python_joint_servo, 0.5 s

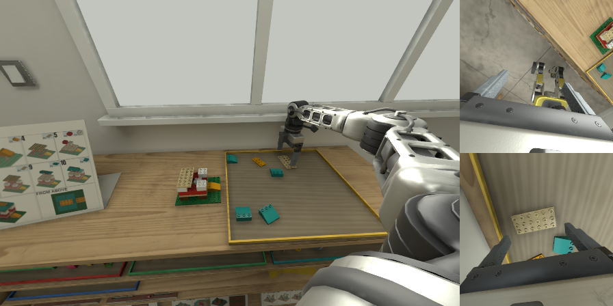R joints 79 70 -86 59 -89 83 -80, 447 -566 55, 0 1 -100, -93 36 0, 110. L joints -12 141 44 101 144 -97 41, 338 221 397, 0 0 -100, 0 -100 0, 110. Torso joints 387. Base. Head -33 35. Camera 114 -48 458, 69 -45 -57, -54 -84 0
right.servo_j([1.386, 1.215, -1.507, 1.027, -1.560, 1.445, -1.391])
right.gripper.move(0.110)
left.servo_j([-0.214, 2.466, 0.769, 1.757, 2.507, -1.696, 0.713])
left.gripper.move(0.110)
torso.move(0.387)
base.move(0.000, 0.000, 0.000)
head.move(-0.576, 0.610)

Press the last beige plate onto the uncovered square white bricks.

right.servo_j([1.357, 1.212, -1.508, 0.968, -1.549, 1.415, -1.447])
left.servo_j([-0.215, 2.467, 0.770, 1.757, 2.508, -1.696, 0.714])
